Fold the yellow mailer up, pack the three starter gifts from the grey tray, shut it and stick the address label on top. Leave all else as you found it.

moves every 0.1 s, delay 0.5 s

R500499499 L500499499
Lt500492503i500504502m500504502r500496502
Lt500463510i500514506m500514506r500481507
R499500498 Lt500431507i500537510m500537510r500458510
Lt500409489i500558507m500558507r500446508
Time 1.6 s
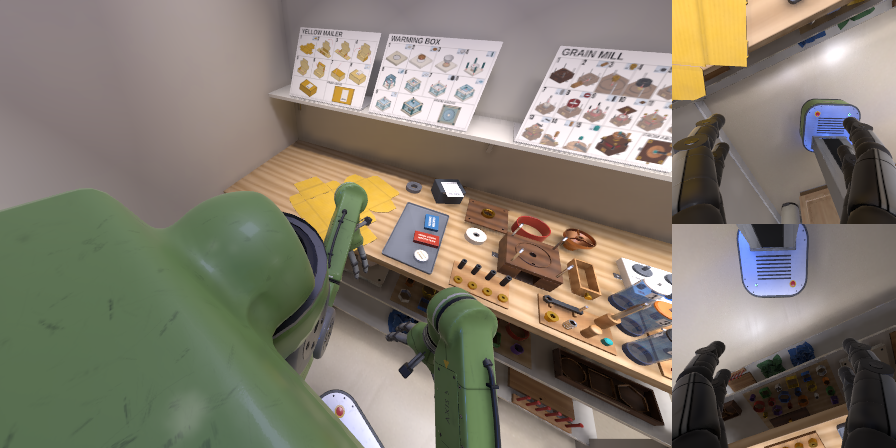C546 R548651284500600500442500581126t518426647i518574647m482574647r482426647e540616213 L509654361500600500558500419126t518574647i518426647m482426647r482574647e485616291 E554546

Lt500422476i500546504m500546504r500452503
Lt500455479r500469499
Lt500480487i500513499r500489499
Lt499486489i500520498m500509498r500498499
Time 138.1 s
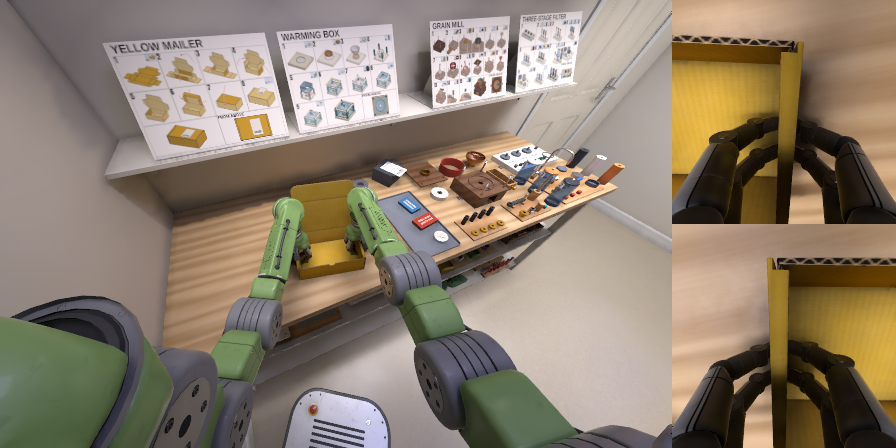C548 R520679379500600500403500478005t518488646i518508645m482507645r482486647e535601305 L465679368500600500402500480005t518511644i518490644m482489644r482510645e457623291 E510548

Rt500482500i500520501m500521501r500482499
Rt500482500i500521501m500521501r500482500 Lt500504502i500495502r500505502
Rt500486500i500519500m500519500r500485500 Lt500501501i500497501m500498501
Ri500513500m500513500
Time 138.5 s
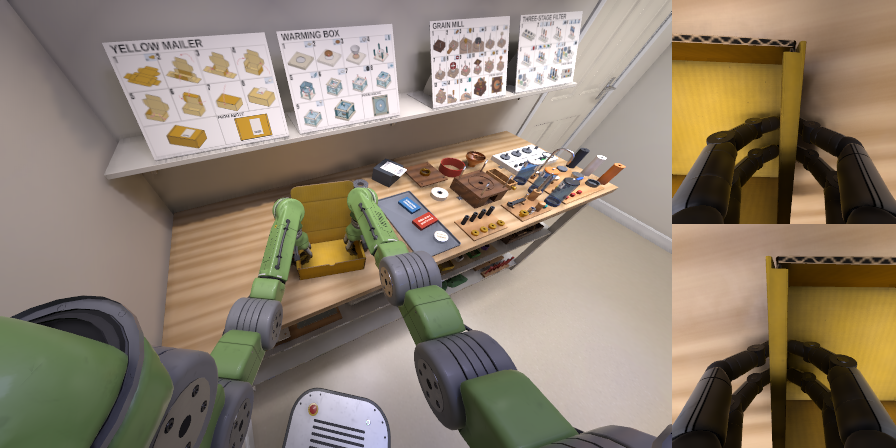C548 R520679379500600499403500478010t518485646i518511645m482509645r482484647e536601305 L465679368500600500402500480010t518513645i518488644m482487644r482513645e457623291 E510548

hold
Lm500499500
hold
Lm500498500
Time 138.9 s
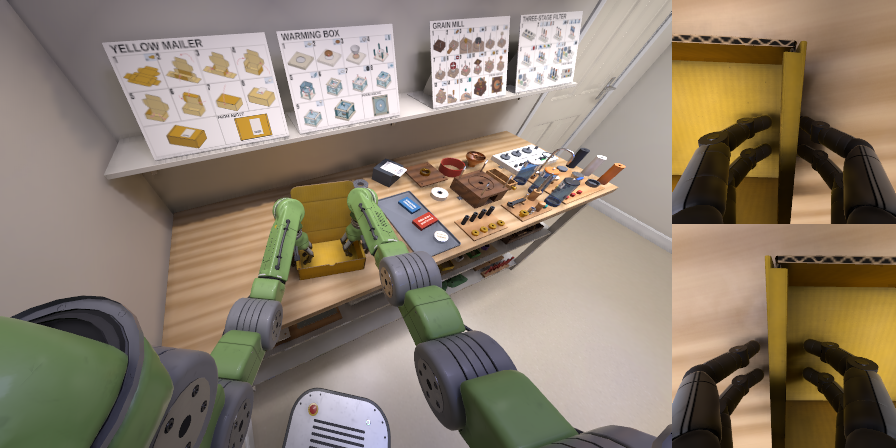C548 R520679379500600499403499478053t518464646i518533646m482532647r482465646e536601305 L465679367500600500402500480029t518523646i518478646m482478646r482523646e457623291 E510548

R501492498503500500500 L501492499503500501500m500499500
R502477497509501502500 L501476497509500502500
R504465494514502503500 L501462495514501503500
R505459492517502503500e506510479 L501456494518501504500e500508474
R504459492518502504500 L500457494520501504500
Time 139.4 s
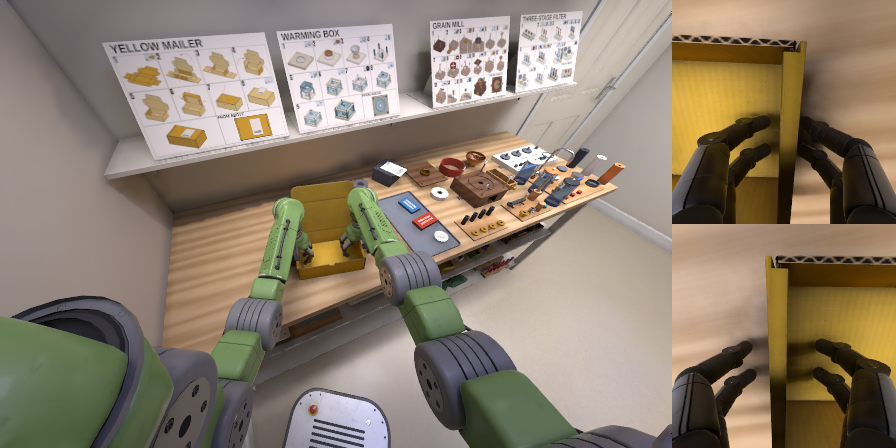C548 R520679379500600499403499478069t518458646i518542646m482542646r482458646e536601305 L465679368500600500402500480030t518523646i518477646m482477646r482523647e457623291 E510548

R504462490521501505500 L495462496520502505500
R507469483519500504500 L486468498517506506500
R512477474511500502500 L473477499510514508500
R515485465 L463483499503521511500
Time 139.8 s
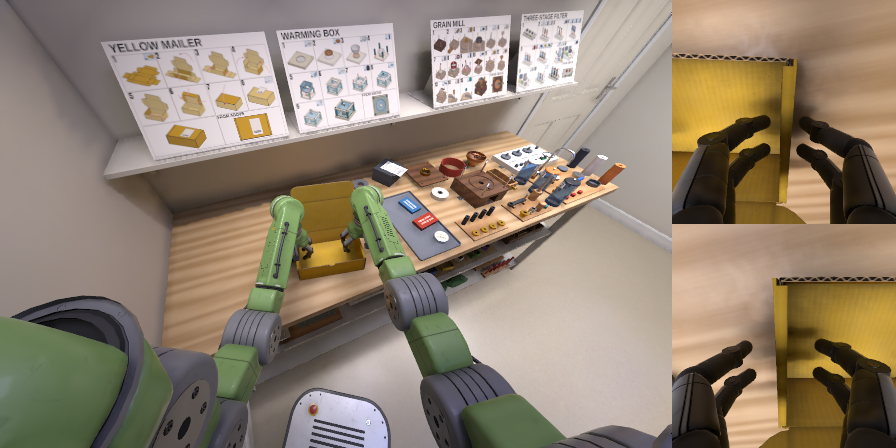C548 R521667378497598517402500480069t518458646i518542646m482542646r482458646e538607291 L465666367496598519402500480030t518523646i518477646m482476646r482523647e457625281 E510548

R518491458 L459485499500523512500
R520494455 L460480499500523512500
R520494453 L464473498500522512500
R517495460 L468467498500522513500
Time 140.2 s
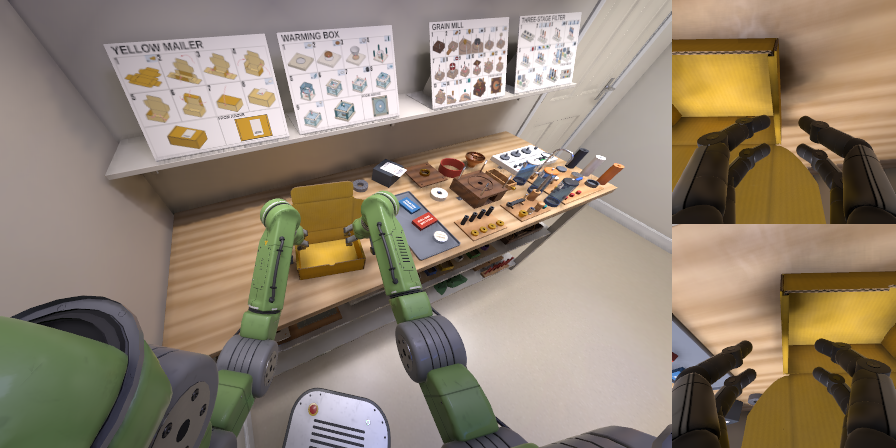C548 R523654374492591540402500480069t518458646i518542646m482542646r482458646e542614277 L460653367492591541401497487030t518523646i518477646m482476646r482523647e456629273 E510548

R510498477 L470464498500522513500
L471464498500522513500
L470464499500522513500
L475469499500519511500
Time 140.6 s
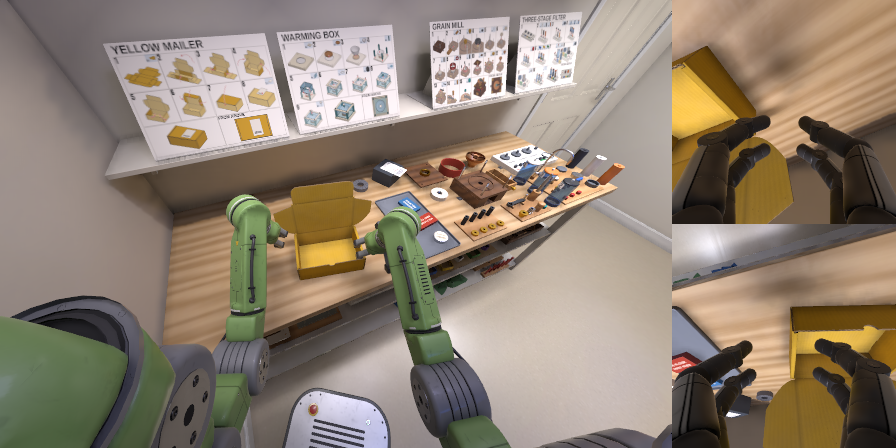C548 R530650356491590542402500480069t518458646i518542646m482542646r482458646e546618260 L444645367492589545404481521030t518523646i518477646m482476646r482523647e453629272 E510548

L486482499500510506500
hold
L501499498500500501500
hold
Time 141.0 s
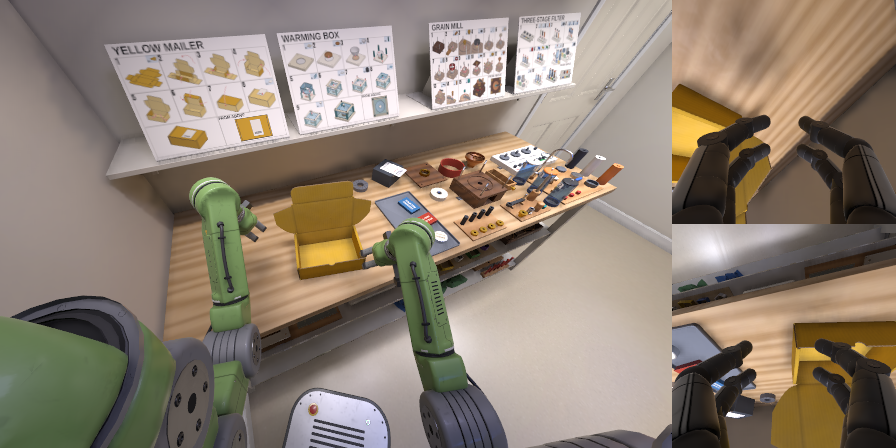C548 R534649349491591541402500480069t518458646i518542646m482542646r482458646e548619251 L430630367490587548421464550030t518523646i518477646m482476646r482523647e448625278 E510548

hold
hold
hold
L500500499
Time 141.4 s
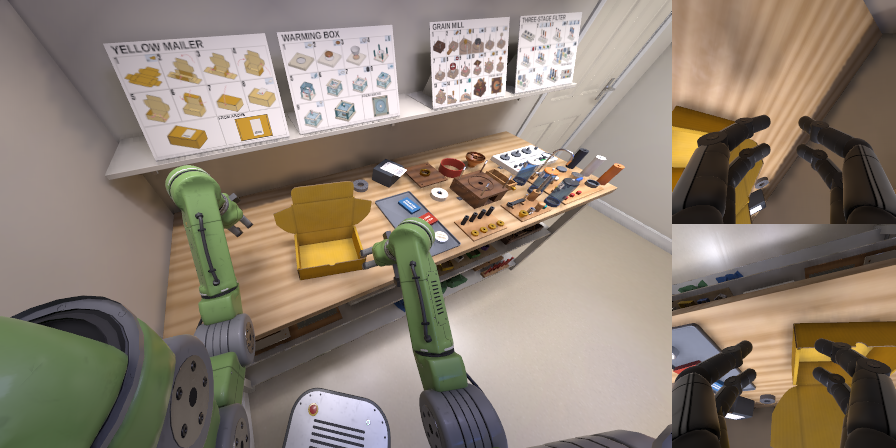C548 R534649349492591541402500480069t518458646i518542646m482542646r482458646e548619251 L425624367490587549432458560030t518523646i518477646m482476646r482523647e446621280 E510548

hold
hold
R501499499
B501496505
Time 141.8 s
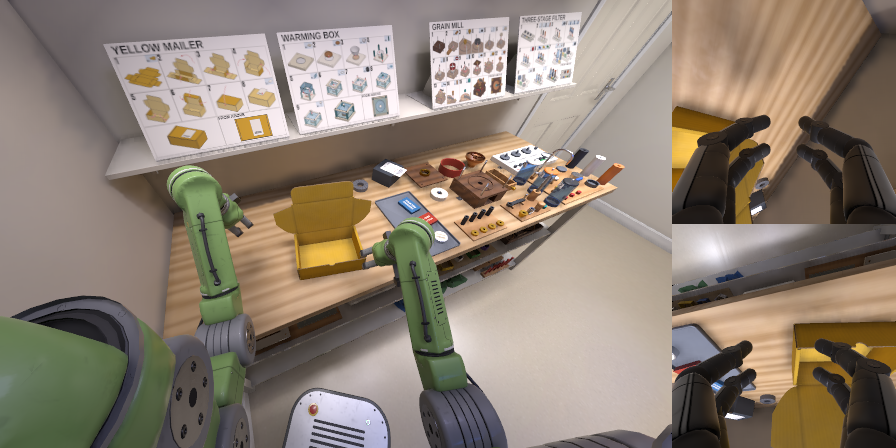C548 R534649349492591541402500480069t518458646i518542646m482542646r482458646e548619251 L425624367490587549432458560030t518523646i518477646m482476646r482523647e446621281 E510548

B504489516
B508480530
B511472542
B515464553
B518458563
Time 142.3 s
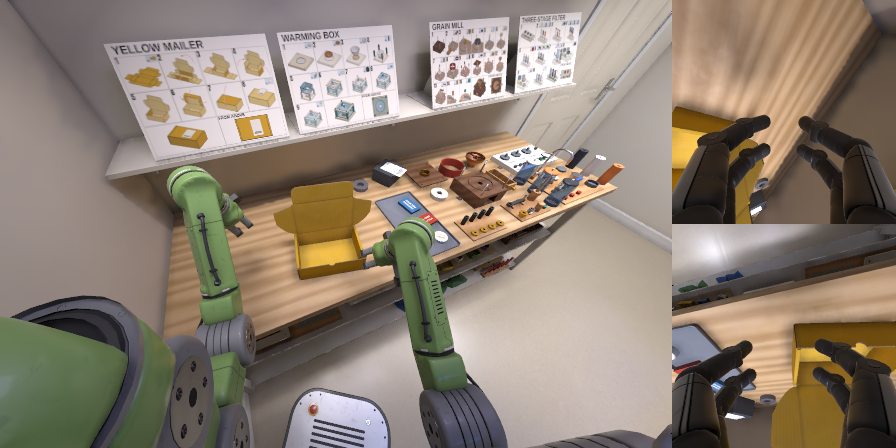C548 R534649349492591541402500480069t518458646i518542646m482542646r482458646e548619251 L425624367490587549432458560030t518523646i518477646m482476646r482523647e446621281 E510548

B520453570
B521450575
B522449577
B522450576
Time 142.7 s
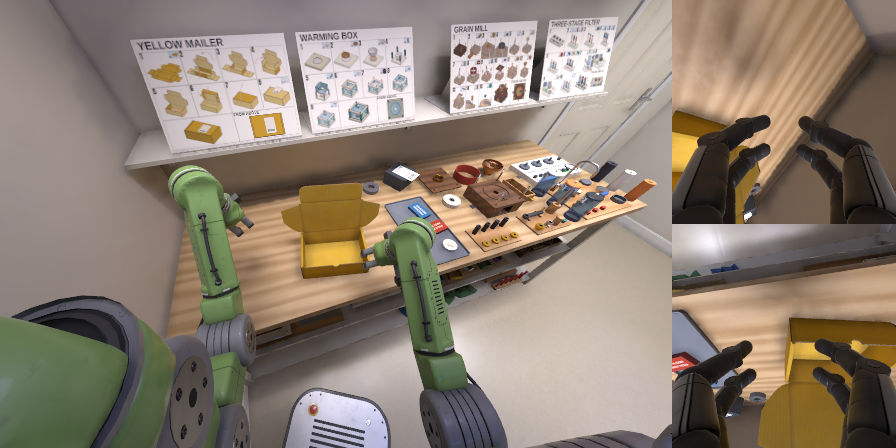C548 R535649349492591541402500480069t518458646i518542646m482542646r482458646e548619250 L426624367490587549432458560030t518523646i518477646m482476646r482523647e447621282 E510548

B522452573
B520455567
B517460559
B514466550
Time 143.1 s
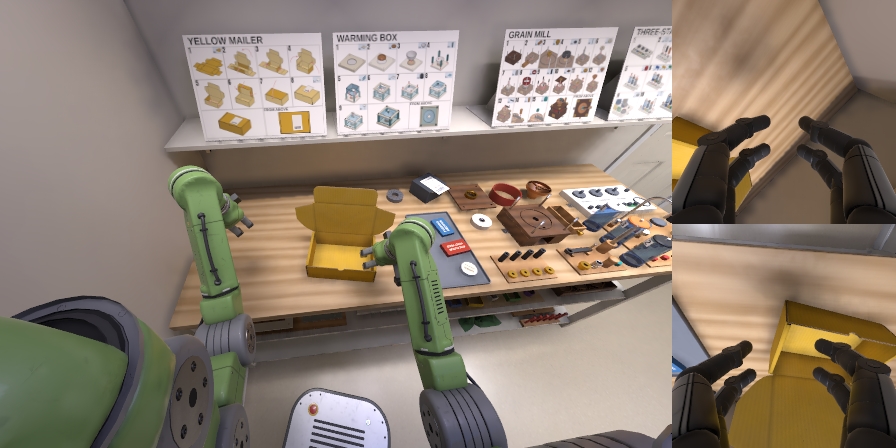C548 R534649349492591541402500480069t518458646i518542646m482542646r482458646e546619250 L425624367490586549432458560030t518523646i518477646m482476646r482523647e445621282 E510548

B510474539
B507483526
B503492512
hold
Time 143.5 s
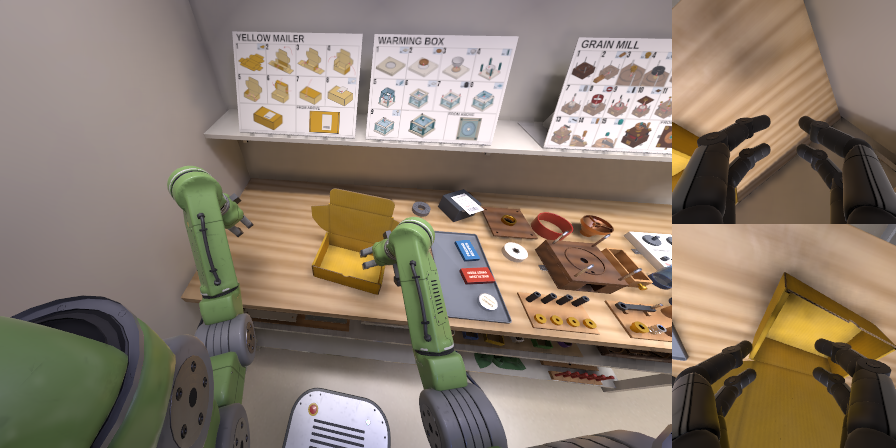C548 R533649349491591541402500480069t518458646i518542646m482542646r482458646e546619250 L425624367490587549432458560030t518523646i518477646m482476646r482523647e444621282 E510548

hold
hold
hold
hold
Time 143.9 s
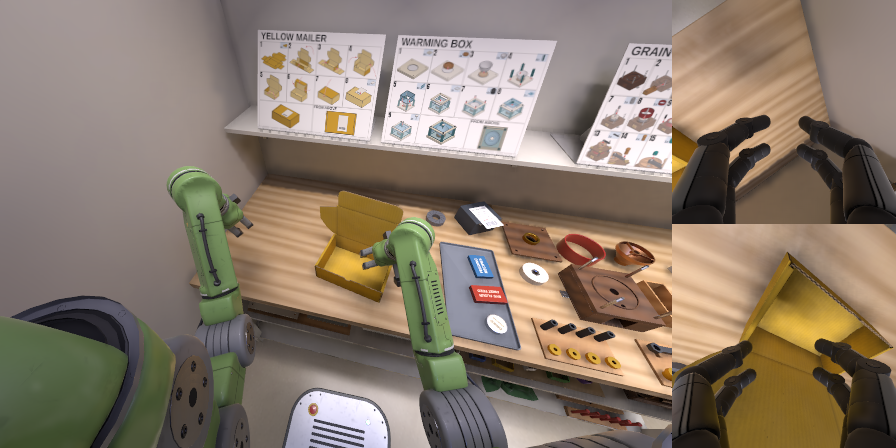C548 R533649349491591541402499480069t518458646i518542646m482542646r482458646e546619251 L425624367490586549432458560030t518523646i518477646m482476646r482523647e444621280 E510548

R522499492493500499500e503498507
R541499484485500497500e506496515
R549499481482500496500e509492519
R550499481482500496500e510489518 Le500500500
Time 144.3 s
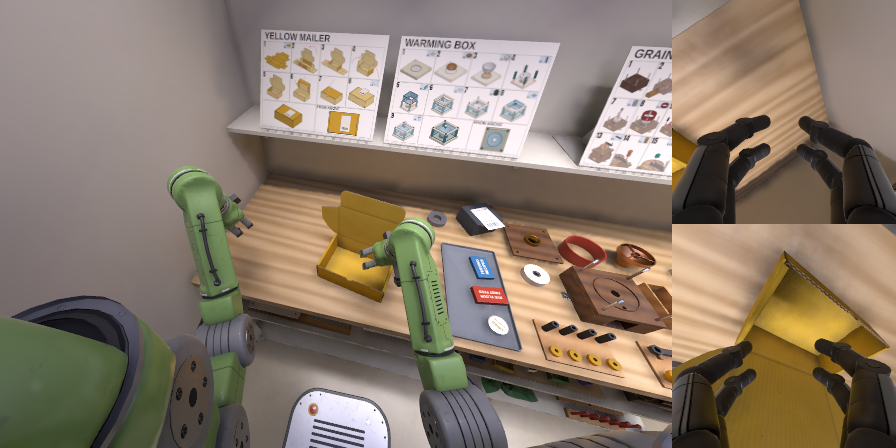C548 R534649349492591541402500480069t518458646i518542646m482542646r482458646e549619251 L425624367490587549432458560030t518523646i518477646m482476646r482523647e447621281 E510548

R550501480485502497500e511491513
R549504479489505498500
R548508477494507498500
R548510476497509499500
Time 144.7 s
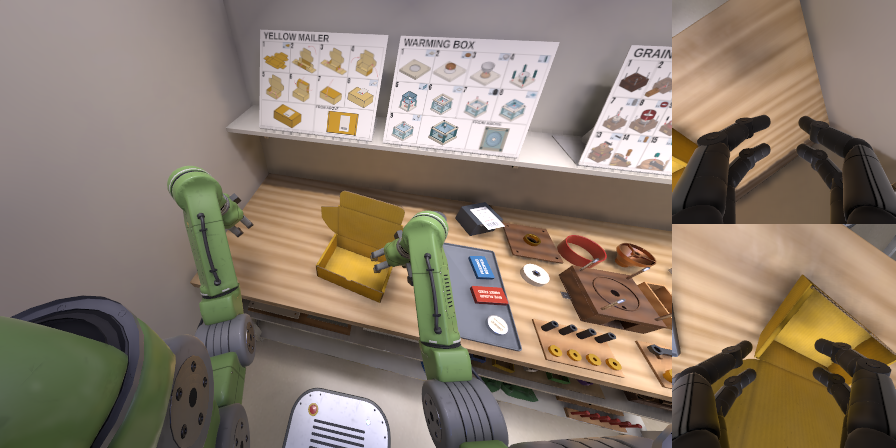C548 R544649344494596529402500480069t518458646i518542646m482542646r482458646e549618254 L425624367490587549432458560030t518523646i518477646m482476646r482523647e446621281 E510548

R548511476500511499500
R547512477501511499500
R546513477500511499500
R546512477500511499500
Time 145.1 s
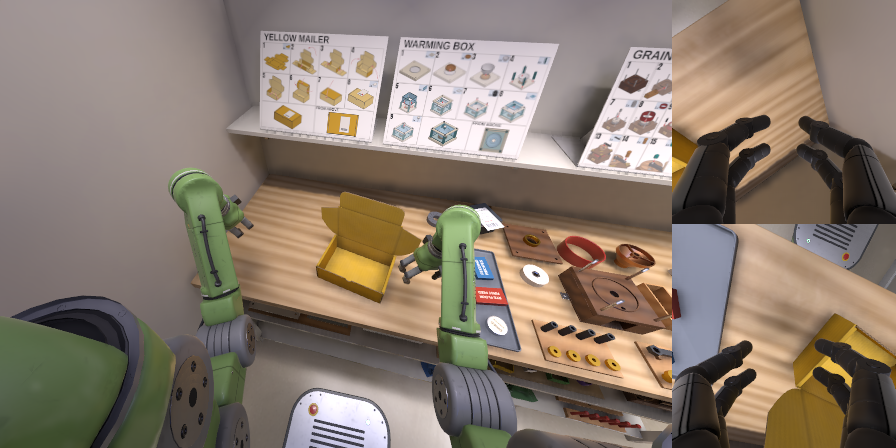C548 R565651335498599510401499485069t518458646i518542646m482542646r482458646e554616258 L425625367490587549432458560030t518523646i518477646m482476646r482523647e446622280 E510548

R547512477501511499500
R547512477501510499500
R546512477501511499500
R545513478501510499500
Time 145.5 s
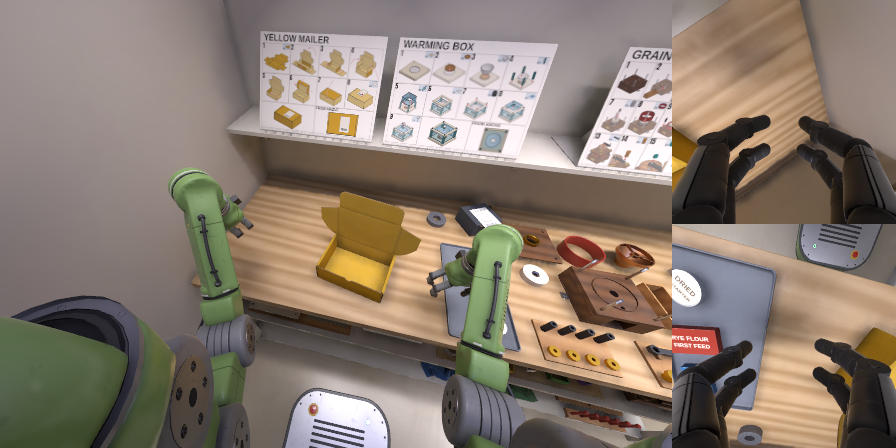C548 R585656326500599510400500500069t518458646i518542646m482542646r482458646e557618253 L425625367490586549432458560030t518523646i518477646m482476646r482523647e446622281 E510548

R541517480501508499500
R535519483500505499500
R522514489
R510506495500501499500
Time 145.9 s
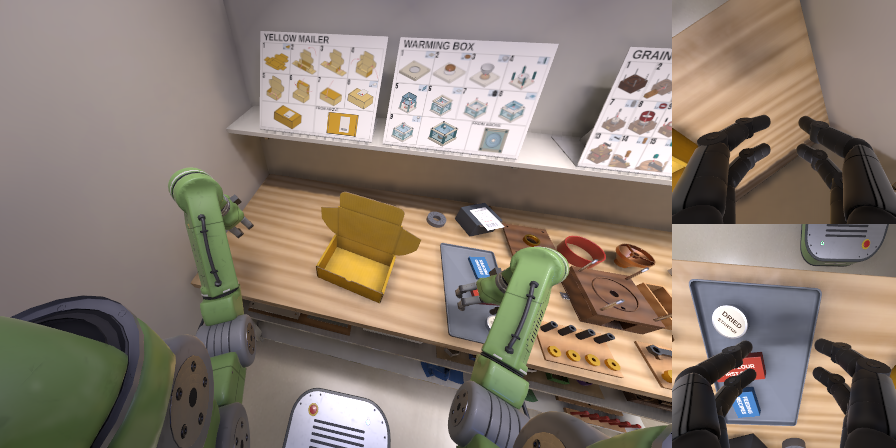C548 R606662316501599511401500516069t518458646i518542646m482542646r482458646e561621250 L425625367490587549432458560030t518523646i518477646m482476646r482523647e446622280 E510548

R502501498
hold
hold
hold
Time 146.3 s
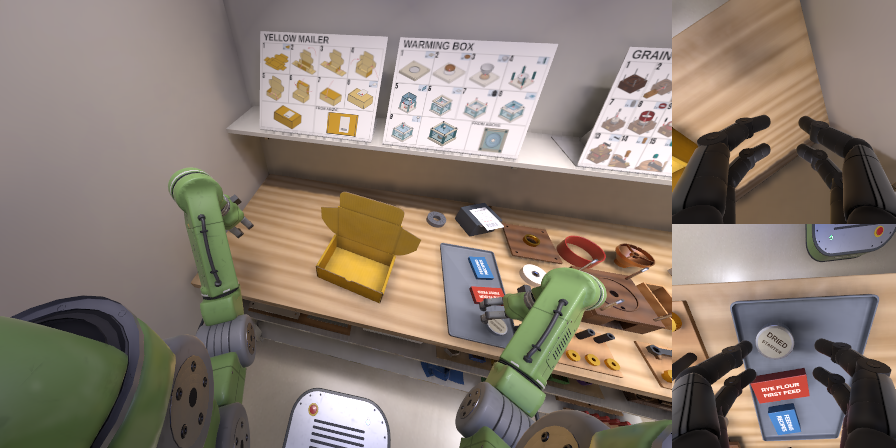C548 R622669309502599511403499526069t518458646i518542646m482542646r482458646e566625250 L425625367490587549432458560030t518523646i518477646m482476646r482523647e445622281 E510548

hold
hold
R499500500
hold
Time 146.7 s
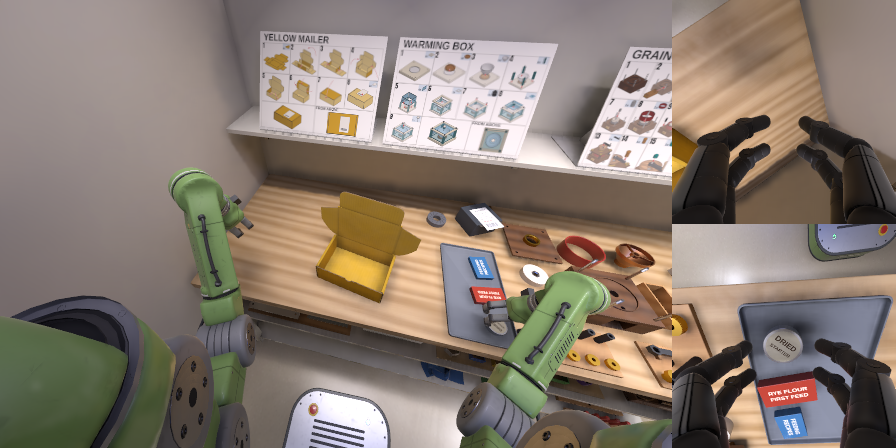C548 R623670308503599512403500526069t518458646i518542646m482542646r482458646e566625250 L425625367490587549432458560030t518523646i518477646m482476646r482523647e446622281 E510548

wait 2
R500499500500489500500t500497500i500503500m500503500r500496500
R501499500500477500500
R502500499501472500500m500503500
R502500499500472500500
